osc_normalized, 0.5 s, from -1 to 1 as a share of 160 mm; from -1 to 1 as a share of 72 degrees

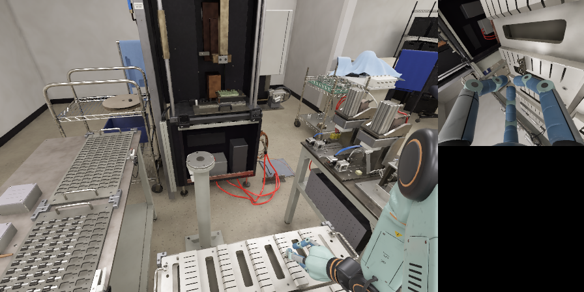R 404 -129 873, 75 26 -61, -59 68 -44, 12, tips 0 -15 145, 12 7 145, -11 7 145. Base. Camera 60 193 1550, 82 -16 -54, -19 -98 0

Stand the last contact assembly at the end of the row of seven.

[0.052, 0.003, 0.005, -0.046, -0.214, 0.561, 0.80, 0.000, -0.018, 0.019, 0.029, 0.015, 0.017, -0.033, 0.020, 0.022, 0.000, 0.000, 0.000]
